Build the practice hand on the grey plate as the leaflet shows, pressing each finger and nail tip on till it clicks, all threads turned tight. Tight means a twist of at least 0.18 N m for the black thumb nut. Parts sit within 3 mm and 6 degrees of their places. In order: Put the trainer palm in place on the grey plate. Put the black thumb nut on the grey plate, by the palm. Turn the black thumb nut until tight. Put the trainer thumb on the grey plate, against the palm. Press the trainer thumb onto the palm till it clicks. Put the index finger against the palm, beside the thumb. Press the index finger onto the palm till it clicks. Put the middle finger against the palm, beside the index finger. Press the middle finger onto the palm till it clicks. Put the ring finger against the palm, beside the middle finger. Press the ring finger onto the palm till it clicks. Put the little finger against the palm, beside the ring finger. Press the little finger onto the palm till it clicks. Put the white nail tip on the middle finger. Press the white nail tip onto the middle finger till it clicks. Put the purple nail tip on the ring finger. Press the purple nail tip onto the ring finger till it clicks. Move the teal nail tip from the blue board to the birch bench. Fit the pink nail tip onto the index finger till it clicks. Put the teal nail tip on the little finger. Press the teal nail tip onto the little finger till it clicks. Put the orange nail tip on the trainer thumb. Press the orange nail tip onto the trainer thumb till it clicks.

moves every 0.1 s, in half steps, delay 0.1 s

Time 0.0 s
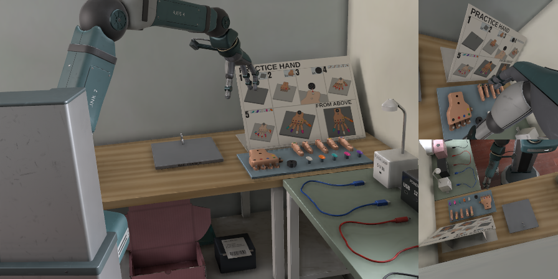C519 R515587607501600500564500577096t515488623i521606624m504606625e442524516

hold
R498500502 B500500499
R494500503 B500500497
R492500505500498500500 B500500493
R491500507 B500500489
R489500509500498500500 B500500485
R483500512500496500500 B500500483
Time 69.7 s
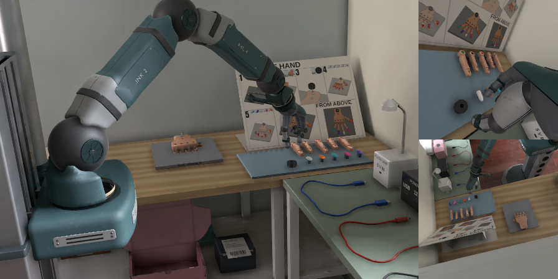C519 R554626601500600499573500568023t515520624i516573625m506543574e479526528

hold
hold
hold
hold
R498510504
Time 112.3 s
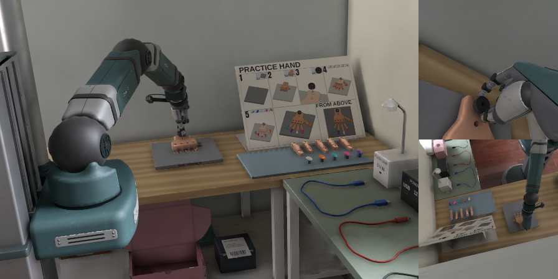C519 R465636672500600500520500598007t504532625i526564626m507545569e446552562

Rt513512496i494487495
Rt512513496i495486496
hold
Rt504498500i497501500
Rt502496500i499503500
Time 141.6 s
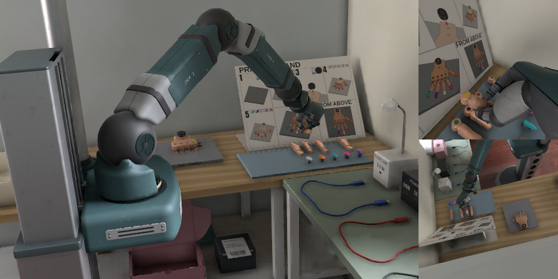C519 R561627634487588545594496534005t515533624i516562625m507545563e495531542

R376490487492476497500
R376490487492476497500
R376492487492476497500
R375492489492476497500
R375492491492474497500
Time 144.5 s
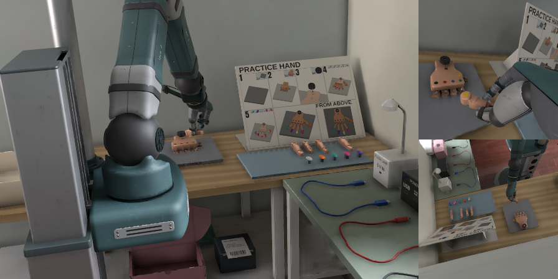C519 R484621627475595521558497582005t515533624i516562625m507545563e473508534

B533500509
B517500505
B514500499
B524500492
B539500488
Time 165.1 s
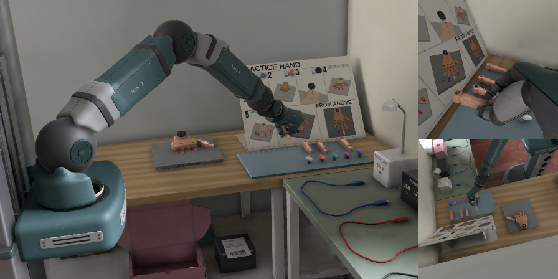C519 R544628627491583556598497520003t515535624i515562625m506544563e471534536

R366486482494480499500
R364488484494480499500
R364488488496480498500
R367488492496478498500
R377490495496480500500
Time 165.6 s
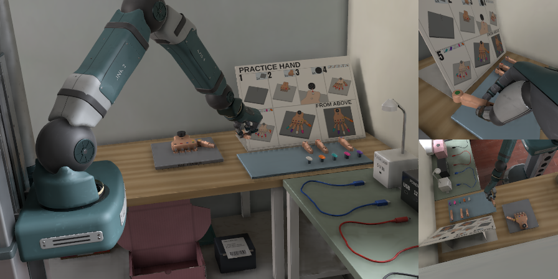C519 R511624621485585550593496536003t515535624i515562625m506545563e457518531

R393492497496482500500
R420494499498488502500
R444496501498492502500
R468498503
hold
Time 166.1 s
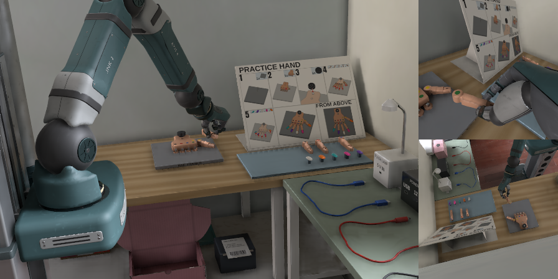C519 R490623620479586546588497547003t515535624i515562625m506545563e449513529

R496498502500498500500
hold
hold
R500500500
hold
B498500500
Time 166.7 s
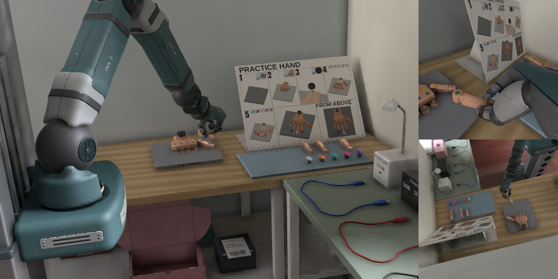C519 R490623620479586546588497547003t515535624i515562625m506545563e449513529

B495500499
B493500498
hold
B495500501
B494500502
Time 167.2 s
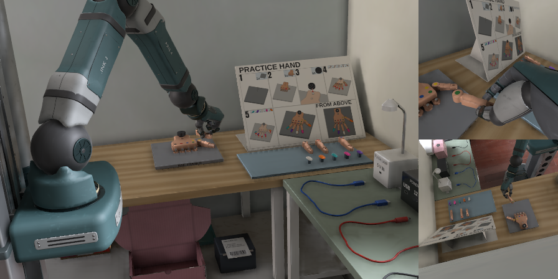C519 R488623620479586546588497547003t515535624i515562625m506545563e447513529

B494500502
R498498500500500500500
Rt502512496i502488496
hold
hold
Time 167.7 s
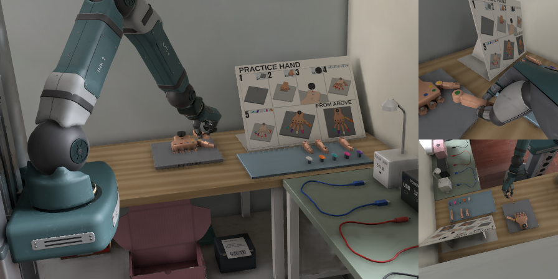C519 R486623620478586546588497547003t515535624i516562625m506545563e445513529

R499508510
R498520524500500502500
R494534543500498504500
R493542555502498504500
R493544557502498504500
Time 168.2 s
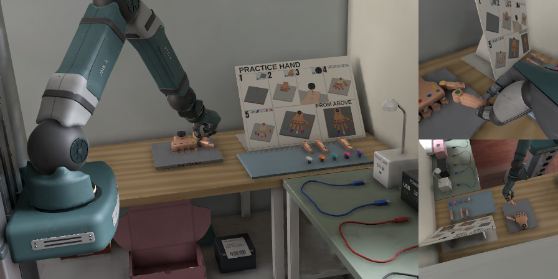C519 R484628627476586546588499548003t515535624i516562625m506545563e447519535

R495540553
R495528539502498502500
R496520526
hold
R500502504
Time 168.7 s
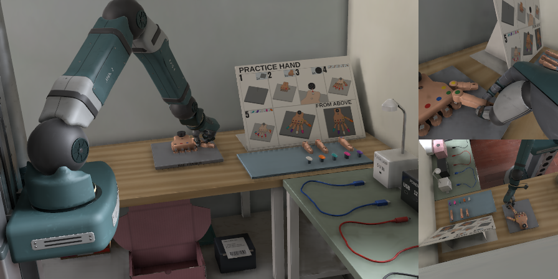C519 R483635637474585546587500549003t515535624i516562625m506545563e448527542

hold
R500500500
hold
R498506502
R498512504
R498516504500500502500
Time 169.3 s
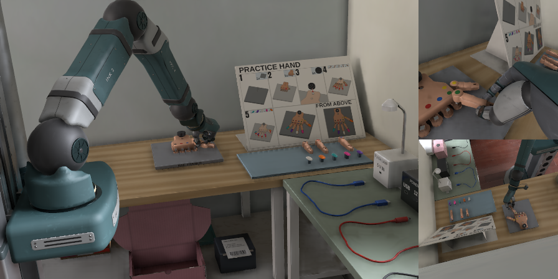C519 R483637637474585547587499549003t515535624i516562625m506545563e448528543

R498514502
R498510502
R498508500
R500508500
R500508498
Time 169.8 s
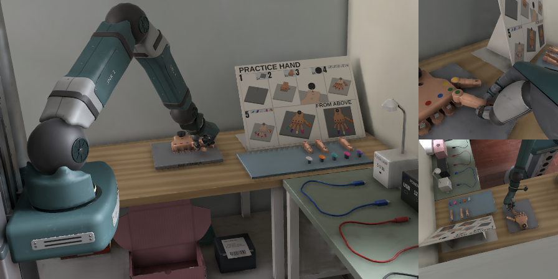C519 R483639638474584547587500549003t515535624i516562625m506545563e449530544

R500506500
R500506500
R500506500
R500506498
R500506500
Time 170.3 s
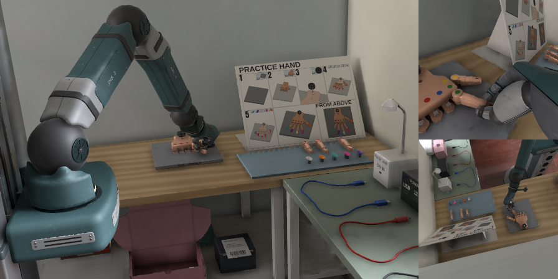C519 R483641638474584547587500549003t516535624i516562625m506545563e449531545

R500506500
hold
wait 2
Rt501506498i501494498
Rt499500500i500499500
Rt500498500i500502500
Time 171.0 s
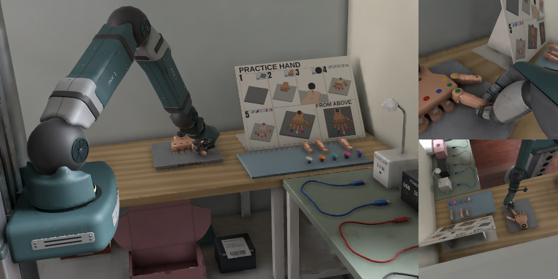C519 R483642638474584547587500549004t516535624i516562625m506545563e449532545

Rt500497500i500503500
hold
hold
R500496500t500497500i500499500m500499505
R500490500i500499500m500500506
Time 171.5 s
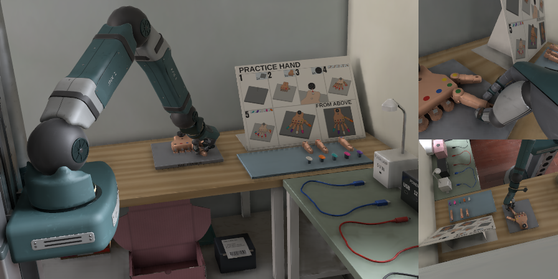C519 R483642638474584547587500549009t515531624i516565625m506545563e449531545

R500482498m500499504
R500478498m500498504
R502476500t500499500i499500500m500498504
R500480500
R500486500m500500502
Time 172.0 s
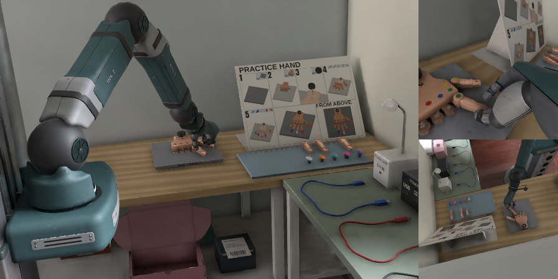C519 R483637638474584547587500549010t515529624i515565625m507542571e448528543

R500492500m500501502
hold
hold
Rm500501502
R498500502t500504500i500496500
R495500510
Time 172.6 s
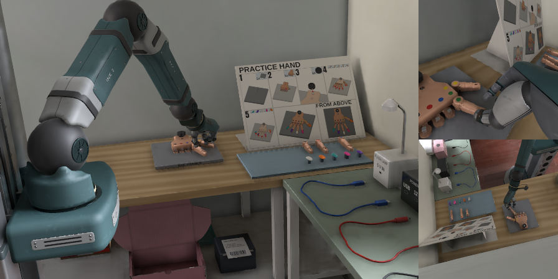C519 R483636638474584547587500549010t515529624i515565625m507543574e448528543

R491500517502500502500t500504500i501496500
R488498523t500504500i501495500
R486498525502498502500
R486498527500498502500t500503500i500496500
R486500525t500503500i500496500
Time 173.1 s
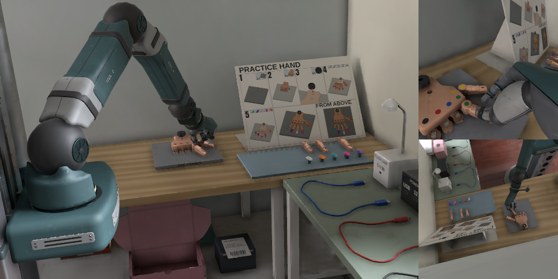C519 R480636643472584547587501550001t515535624i516558625m507544575e447530545

R488498523502500502500t500503500i500496500
R490498519502500502500t500504500i501495500
R493498513t500504500i501495500
R497500508t500504500
Rt500504500
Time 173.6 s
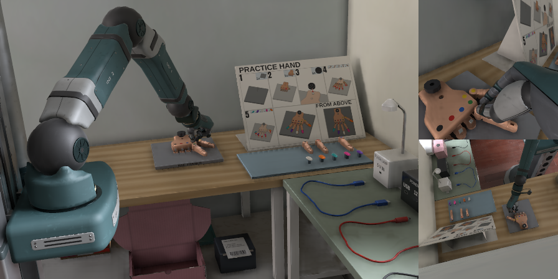C519 R478636648470583548586502551000t515539624i517553626m507544575e446532547

R500500500500500500500t500503499i500496499m500500499
Rt500504498i501494498m500500497
hold
R500502500m500500497
R498506500t500505499m500500497
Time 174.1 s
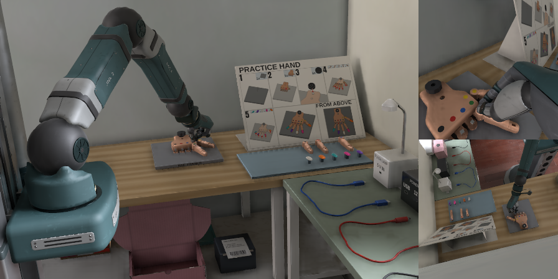C519 R478636648470583548586502551000t515540624i517551625m507544572e446532547

R498510500m500500497
R500510500
R500510500
R500510498t500504499i500496499
R500514498t500510496i501490496
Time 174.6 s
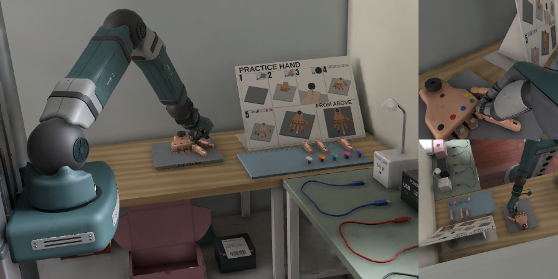C519 R477637648470583548586502551000t516540624i517551626m507544569e446533548

R500518500t501516494i503483493m500500498
R500520500t501517493i504482492m500500497
R502524502m500500497
R502528502m500500497
R502530502t500517493
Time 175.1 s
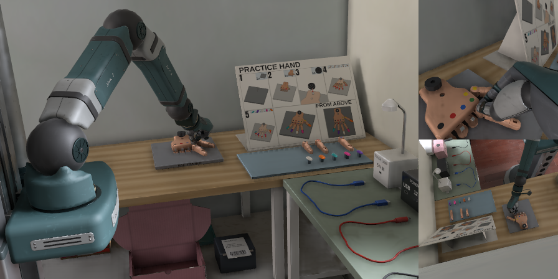C519 R477638648470582548586501551000t517541624i517550625m507544566e447534548

Rt500518493i503482492m500501498
R500504504500500500500
R500504504498500500500m500501499
hold
hold
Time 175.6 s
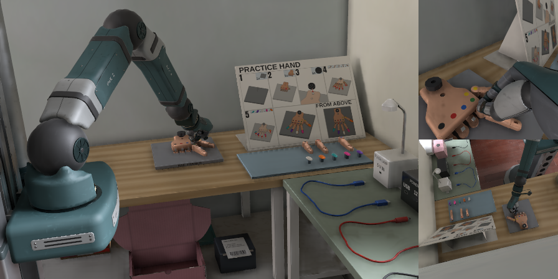C519 R477638648470582548586502551000t516542624i518550625m507545563e446534548

hold
hold
R502490498
R502476498t500514495i501485494m500500498
R502476498t500505498i500493498m500501497
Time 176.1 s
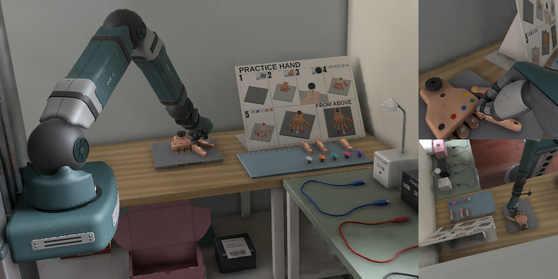C519 R477636648470583548586502551000t516542624i518551626m507545563e446532547

Rt499501499i499497499m500500499
Rt499501499i499499500m500499503
Rm500498506
R502496500t500504498
R510486495500502500500t500500499i500503500m500500505
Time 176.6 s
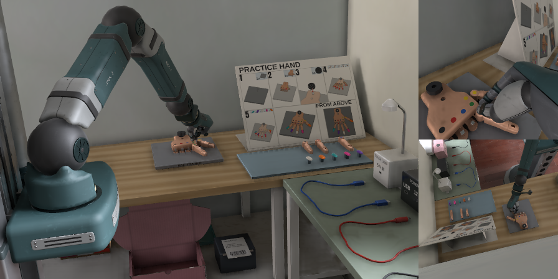C519 R478634648470583548586502551000t515539624i517550625m507544566e446531547

R525476488500504500500t500492500i499512501m500500506
R550476474500508500500t500487500i498520502m499500506
R573484462500512498500i498515500m499500505
R592490454500514498500i499508499
R602492449500516498500
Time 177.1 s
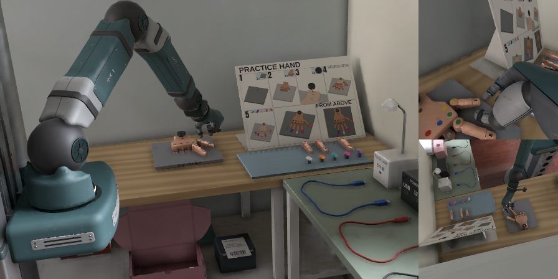C519 R492630641475583550590501544014t515527624i516567626m506544574e450528542

R606492447498518498500
R608494446498518498500t500500501
R608492446500518498500
R608494446500518498500
R610492446498516498500t500501500
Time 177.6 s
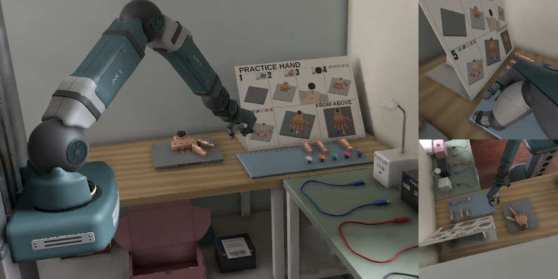C519 R519628628484583553596500529015t515526625i516568626m506544574e460528536

R608494446498516498500
R598492449500516498500
R583494457500514498500
R562496469500510498500
R542498478500506498500
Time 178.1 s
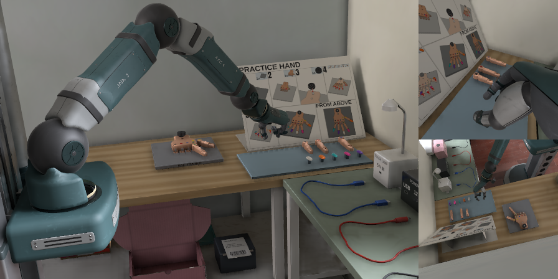C519 R541626618491584553598499517014t515527624i516568626m506544574e468531532

R523498488
R509498493
hold
hold
hold
hold
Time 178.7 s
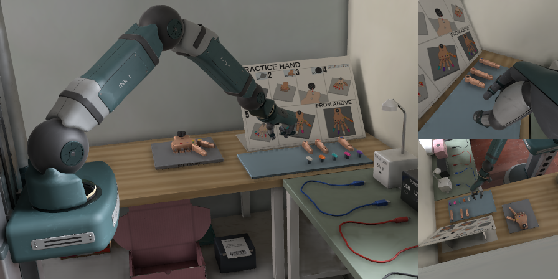C519 R544626616493584554599499516014t515527624i516568626m506544574e470531531

B504500499
B516500498
Rt500501500 B533500496
B547500494
B553500493
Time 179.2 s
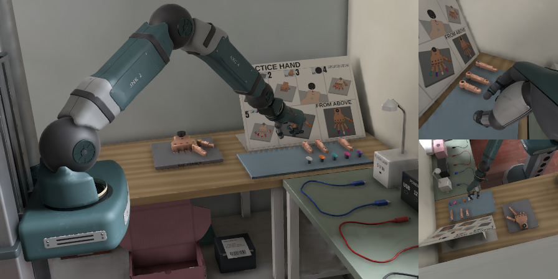C519 R556626617493584554599498515014t515527624i516568626m506544574e481531532

B550500493
B541500494
B526500496
B513500499
B515500502
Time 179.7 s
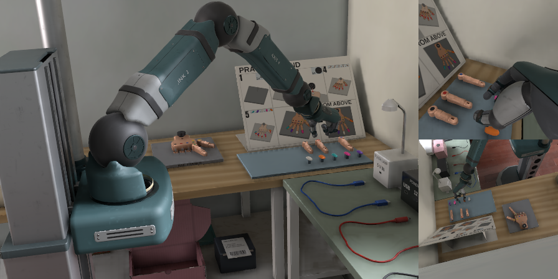C519 R576626617494584554599499513013t515528624i516568626m506544574e500531534

B530500505
B545500507
B553500507
B551500507
B542500507
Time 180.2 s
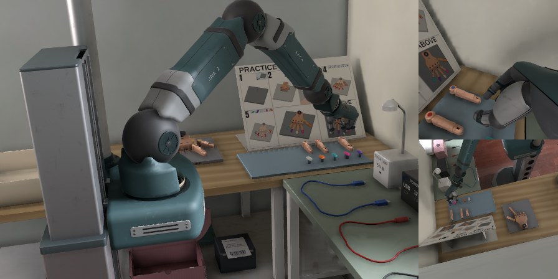C519 R594626623493584554599499515013t515528624i516568626m506544574e519531538

B527500505
hold
hold
hold
hold
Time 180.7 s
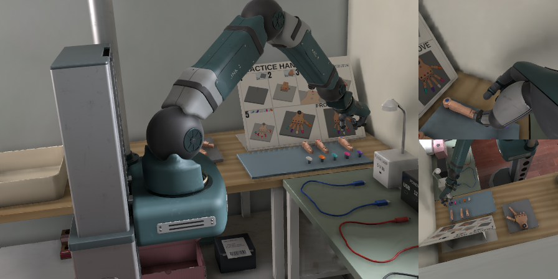C519 R599626626492584554599498516013t515528624i516568626m506544574e526531540

hold
hold
R499510506
R499524516502500502500
R498540526
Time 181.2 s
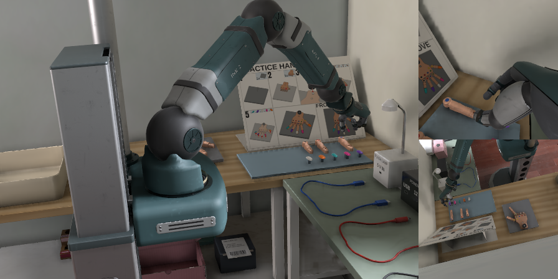C519 R600628627492584554599499516013t515528624i516568626m506544574e526533541

R497544530502500502500
R496538524502500502500
R497526516
R499514508502500500500
hold
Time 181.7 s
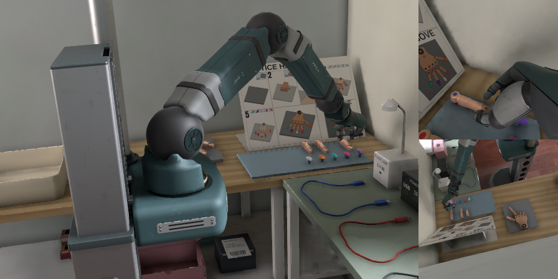C519 R599636632491583555599500517013t515528624i516568626m506544574e528540545

hold
hold
R506506505
R513512511
R515522513
R513524511
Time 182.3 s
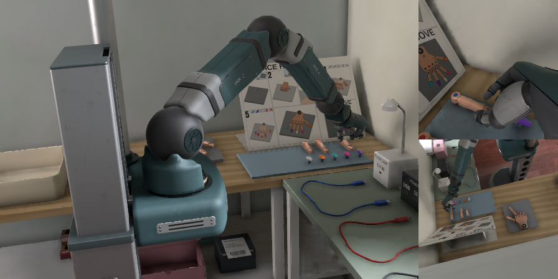C519 R601638634491583555599500517013t515528624i516568626m506544574e529544547

R506524505
R502522502
R500518500
R500512500
hold
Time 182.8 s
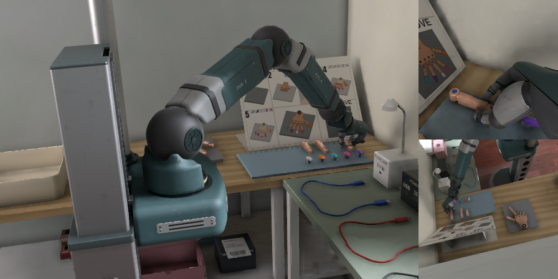C519 R602644635491583555599500517013t515528624i516568626m506544574e530548548

hold
hold
Rt500505500i500496500
hold
Ri500495500
Rt500504500i500495500
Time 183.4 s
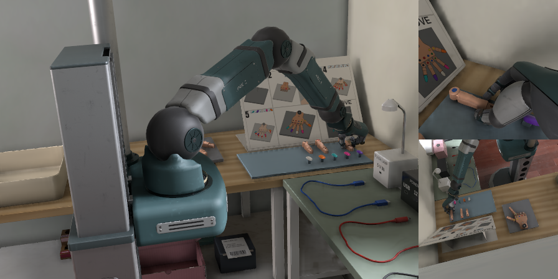C519 R602644635491583555599500517008t515531624i516564626m506544574e531548548

Rt500504500i500495500
Rt500501500i500498500
Rt501505498i501494498m500500499
Rt501510496i502489496m500500497
Rt501513495i502487495
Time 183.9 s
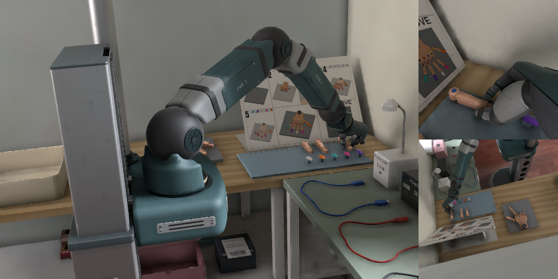C519 R602644635491583555599500517005t515533624i516561626m506544573e531548548

Rt501513496m500500497
Ri502487496m500500497
Rm500500497
Rm500500497
hold
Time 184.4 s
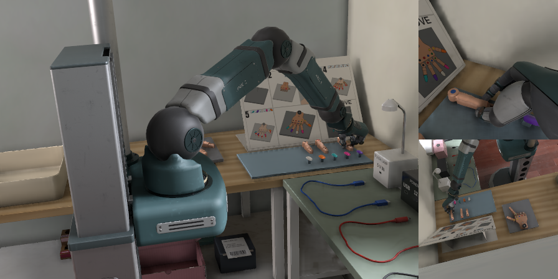C519 R602644635491583555599500517004t515533624i517561626m506544568e531548548

Rm500500497
R500492500
R500476500m500500497
R500452498
R498432498m500501497
R490424501498498500500
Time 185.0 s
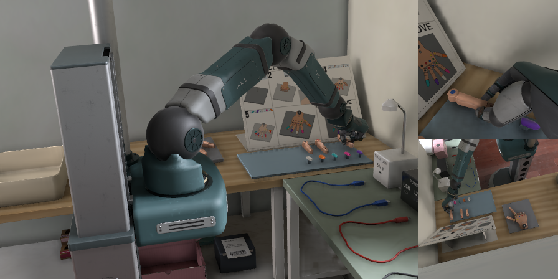C519 R602638635491583555599500517004t515533624i517561626m506544564e529543546

R474428506496494498500
R468444507496492496500
R472462506496492496500
R480480506
R490492503498498500500
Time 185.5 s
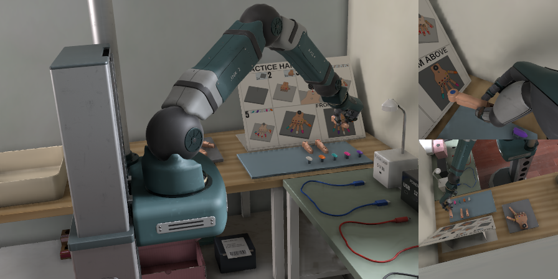C519 R596623636490584553598498522005t515533624i517561626m506545562e524534544

R496498500
hold
hold
Rt503513496 B497500500
B488500499
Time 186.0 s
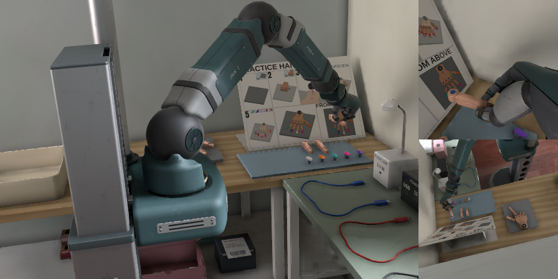C519 R595623636489585552597499522005t515533624i517561626m506545562e523534544

B474500498
B460500497
B448500496
B440500496
B435500495
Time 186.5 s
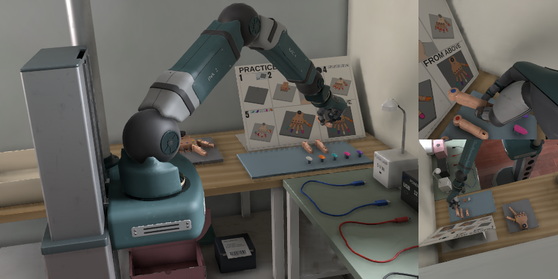C519 R579623633489585552598499522005t516533624i517561626m506545562e503534540

B434501495
B435501495
B441500498
B450500500
B461500498
